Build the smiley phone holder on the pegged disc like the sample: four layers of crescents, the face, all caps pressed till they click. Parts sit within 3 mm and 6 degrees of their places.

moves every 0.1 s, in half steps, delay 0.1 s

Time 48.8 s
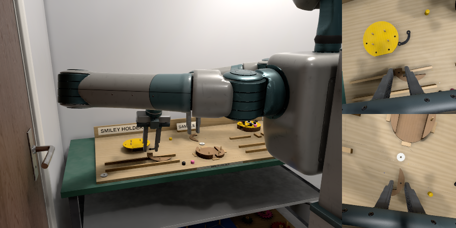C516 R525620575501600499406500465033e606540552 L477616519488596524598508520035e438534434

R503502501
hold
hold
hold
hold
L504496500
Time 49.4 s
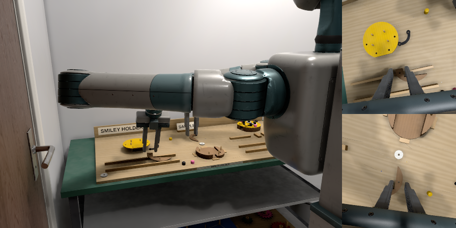C516 R524621575500600500406500465033e605541551 L476617519487596524598508518035e438534434

R504496500
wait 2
R503498498
L503498498
hold
R503500498 L503500498
R504504495 L502504499502500499500
R504510495 L500510500
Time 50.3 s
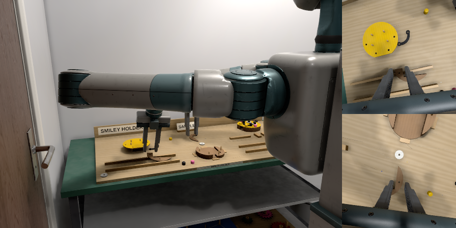C516 R524621575500600500406500465033e605541552 L477617519487596524598508518035e438534434

R502516496 L499516503
R503520498 L499518503
R502518499 L500516504
L501512502
R503504498
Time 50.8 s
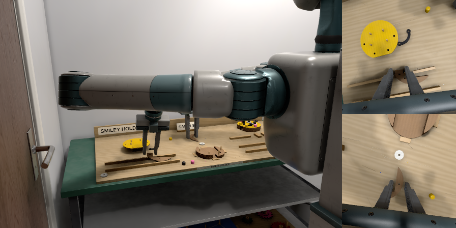C516 R524625575500600500406500465033e605543551 L476620520488596525598508518035e438536434

R503500498 L502500499
hold
hold
R503498498500500500483 L502498499500500500483
hold
hold
